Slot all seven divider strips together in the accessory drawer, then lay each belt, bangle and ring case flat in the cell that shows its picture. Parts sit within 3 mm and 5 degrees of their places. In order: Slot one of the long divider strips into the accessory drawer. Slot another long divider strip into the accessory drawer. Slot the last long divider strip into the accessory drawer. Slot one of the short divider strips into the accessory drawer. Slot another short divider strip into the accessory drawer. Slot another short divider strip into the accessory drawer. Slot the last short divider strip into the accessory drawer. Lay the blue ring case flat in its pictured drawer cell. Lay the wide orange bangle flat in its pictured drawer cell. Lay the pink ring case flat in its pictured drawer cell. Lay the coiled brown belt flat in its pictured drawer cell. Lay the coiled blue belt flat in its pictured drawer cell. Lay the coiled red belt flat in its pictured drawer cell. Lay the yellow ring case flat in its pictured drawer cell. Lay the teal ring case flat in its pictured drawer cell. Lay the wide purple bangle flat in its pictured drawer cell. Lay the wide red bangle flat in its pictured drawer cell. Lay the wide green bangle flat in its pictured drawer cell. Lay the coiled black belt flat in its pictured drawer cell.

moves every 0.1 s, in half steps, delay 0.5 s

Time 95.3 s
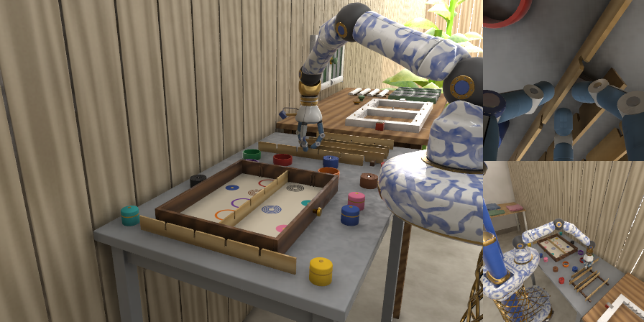C519 R559603592500600500549500587021t500482646i515509646m484509646e575499523

hold
Rt500505500i495497500m504498500
Rt500505500i495498500m504498500
Rt500505500i495498500m504498500
Rt500505500i495497500m504498500
Rt500499500i500499499m504497500
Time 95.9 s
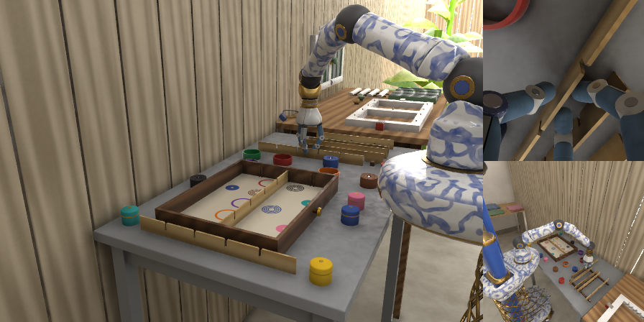C519 R559605592499600500549500587017t500484646i514508647m485508646e574500523

Rm505497500
Rm505496499
Rt500502499i499499499m502498499
Rt500511495i488493493m511493492
Rt500520489i478487485m520488484
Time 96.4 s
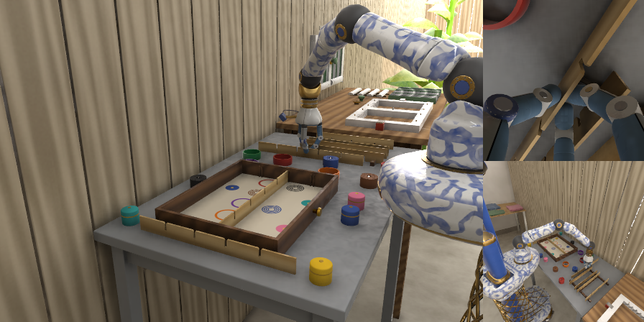C519 R559604592499600500549500587007t500489647i509506648m490507647e574500523

Rt500525485i473484478m526484477
Rt500523486
hold
Rt500522486
hold
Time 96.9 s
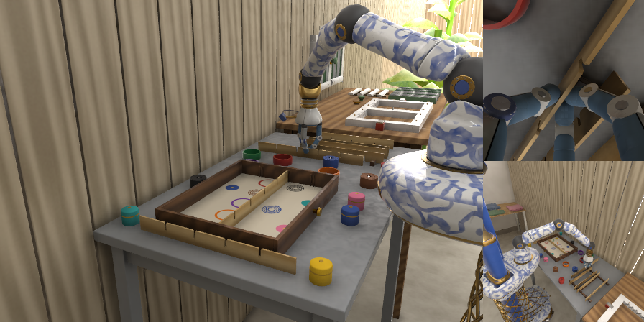C519 R559605592499600500549500587002t500489647i507505645m495504646e574500523

hold
R500476498
R500452498
R495428493500498500500
R487418480500492500500
R463438447500480500500
R437466415498466500500
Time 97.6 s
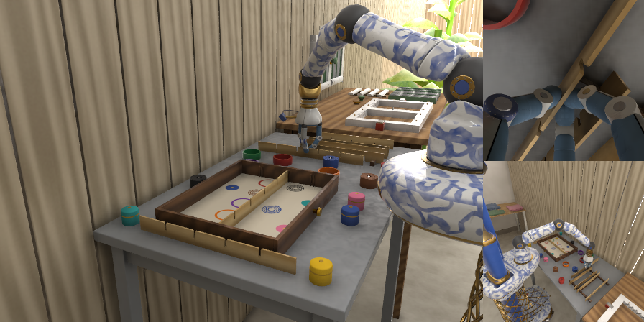C519 R559605592499600500549500587000t500490646i506504645m495504645e574500523

R427488399498458498500e468460435
R423498395498452498500
R423500397498448500500
R425500399498446500500
R425500397500444500500
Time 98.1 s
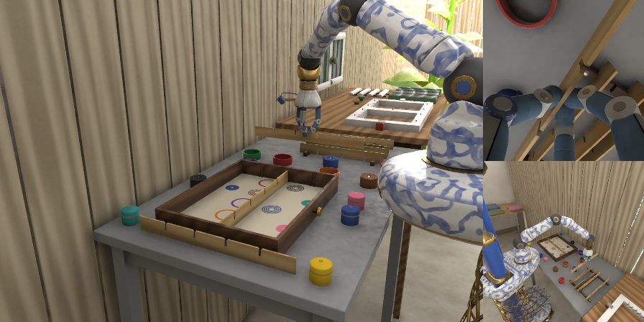C519 R555588586499600501543500591000t500490646i506504645m495504645e574487516

R425500397500442498500
R425500397498442498500
R423500397498442500500
R425500397500444500500
R425500397500446500500
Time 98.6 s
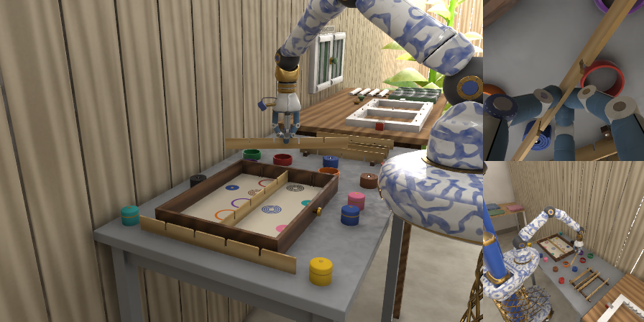C519 R534586558500600500498500600000t500490646i506504645m495504645e568478499

R423500397498448500500
R425500399498452500500
R432502406500458500500
R438506417500466500500
R456514440500478500500
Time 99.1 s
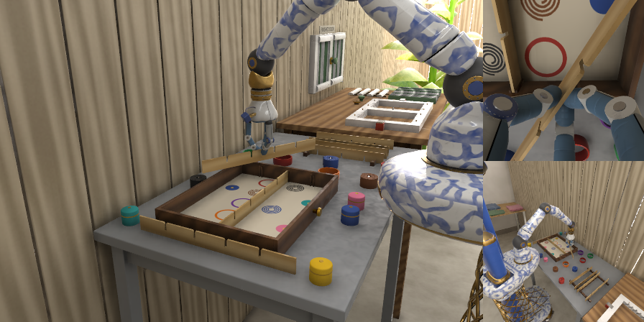C519 R513586530500600501446499584000t500490646i506504645m495504645e563475486

R472518464500486500500
R486514482
R497504496500498502500
R500500500
hold
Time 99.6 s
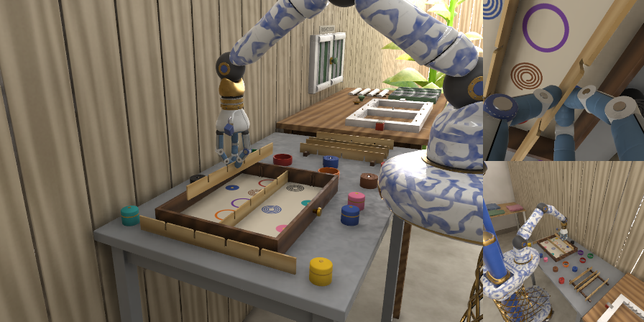C519 R494587504501600501416500554000t500490646i506504645m495504645e556479476

hold
R502502502496500497500
R501504504495500493500
R500508502
R500510500
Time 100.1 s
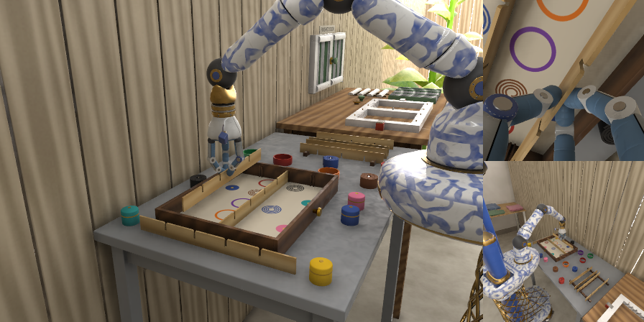C519 R490590499500600501413500549000t500490646i506504645m495504645e554482474

R500508500
R500506500
R500506500
R500508500498502500500
R500510500
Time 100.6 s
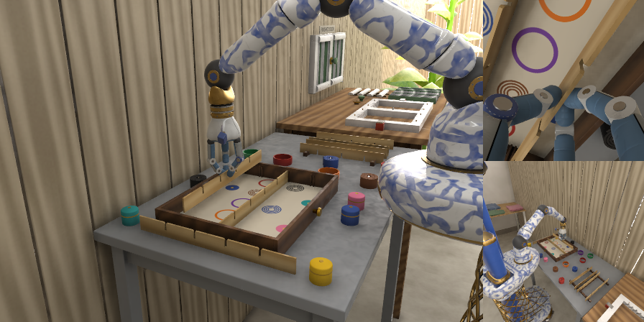C519 R490591499503600499413503549000t500490646i506504645m495504645e553484475

R500510502498500502500
R500510500
R500508500
R500504500
hold
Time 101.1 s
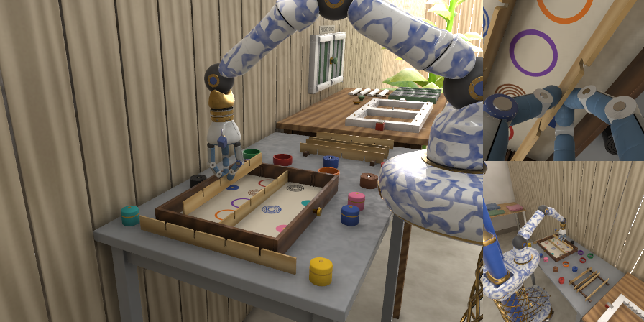C519 R490594499503600498413504549000t500490646i506504645m495504645e552486476

R502500500i476485480
hold
R500502500
R500510500
R500518500
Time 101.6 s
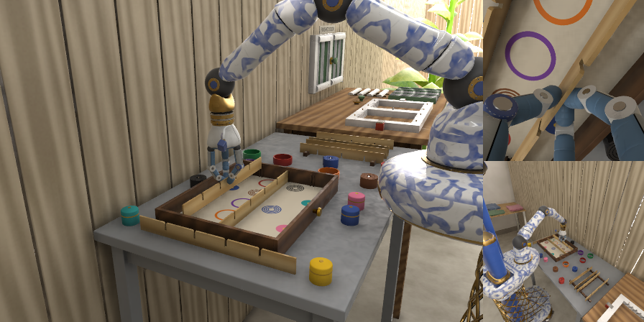C519 R490596499503600497413504549000t500490646i506504645m495504645e551487477

R500524500
R500526500
R500522500
R500516500m524485479
Rt500515491i483489487m517489486
R500502500t500502497i498498497m501498496
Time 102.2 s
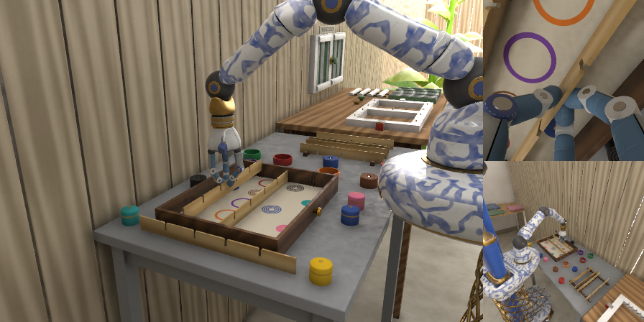C519 R490598499503600497413504549000t500490646i506504645m495504645e551488477

Rt500492501i510504502m490504501
Rt500491501i511505502m489505502
Rt500491501
Rt500496500m494503501
hold
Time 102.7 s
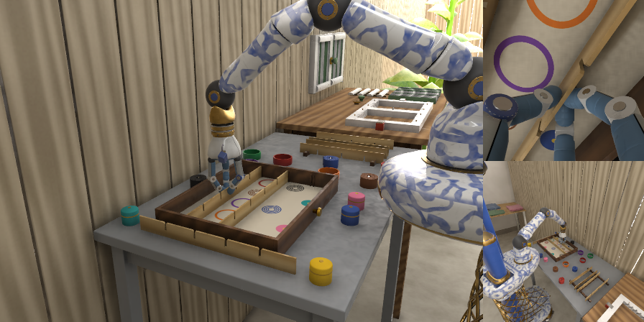C519 R490603499503600497413504549000t500490646i506504645m495504645e549491477

Rt500501500
hold
hold
hold
hold
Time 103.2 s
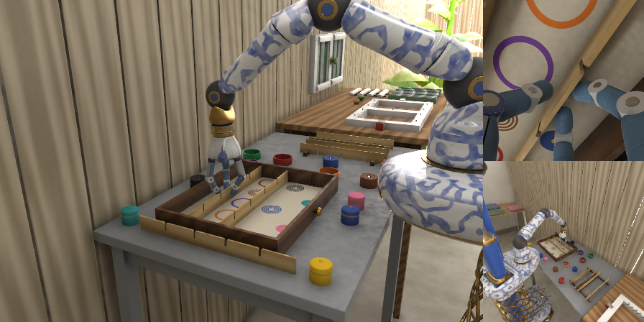C519 R490603499503600497413504549022t500480647i516509647m485509647e549491477

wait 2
R500496500
R500478500
R501458496500502502500
R499444478503516504500
R496442455507532509500
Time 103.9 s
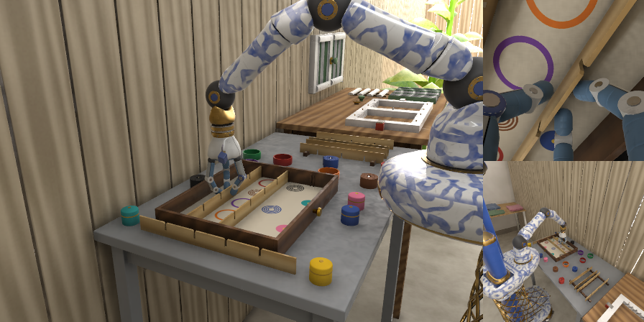C519 R490603499503600497413504549023t500481647i517509647m483510646e549491477

R493458432509546511500
R492480420513556512500
R491492416515560512500
R491496418517560510500
R492498422519562509500
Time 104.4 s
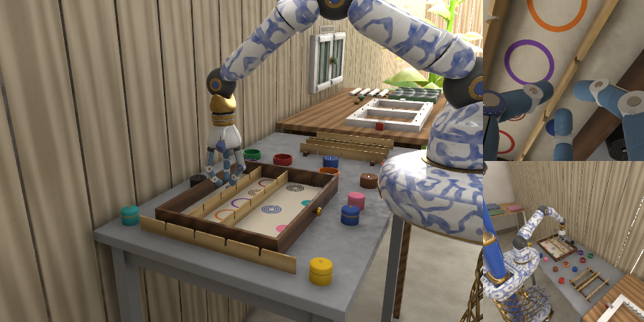C519 R490592494498600500420499560023t500481647i517509647m483510646e553482472

R490500422519562507500
R490500422520560505500
R490500424520560505500
R490500422520562501500
R489502418520562499500
